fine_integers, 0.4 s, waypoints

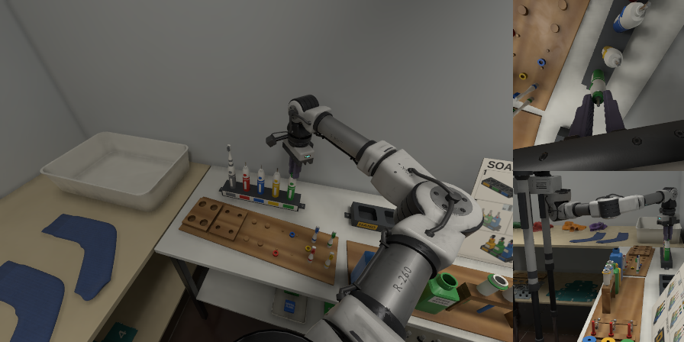R 807 -4 957, 1 0 -100, 85 52 0, 16. Base. Camera 253 16 1425, 75 15 -65, 19 -98 0
80678,-363,95710,15304,27358,3,1566,0,0,0

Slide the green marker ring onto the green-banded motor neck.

80684,-363,95334,15313,27359,-2,2566,-21,-3,0
